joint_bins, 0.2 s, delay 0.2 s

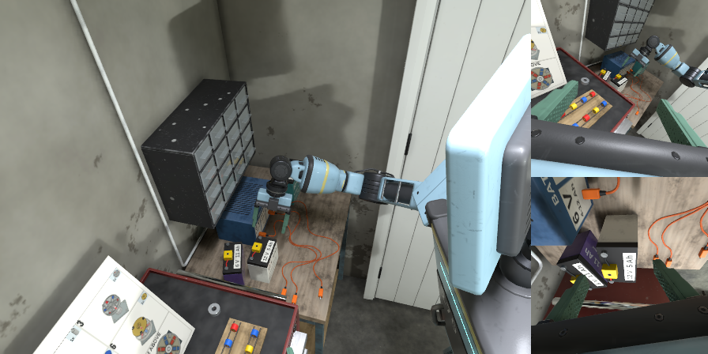R joints 43 49 -7 82 73 -93 -83, 507 -453 164, 23 39 -89, -97 13 -20, 90. L joints 67 44 -36 114 -78 54 -20, 480 86 414, 23 -93 -28, -96 -27 12, 110. Torso joints 481. Base. Camera 397 331 1077, 10 -75 -66, -99 -5 -9

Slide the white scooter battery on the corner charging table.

128 125 127 124 127 131 129 208 128 128 128 128 128 128 128 255 128 128 128 128
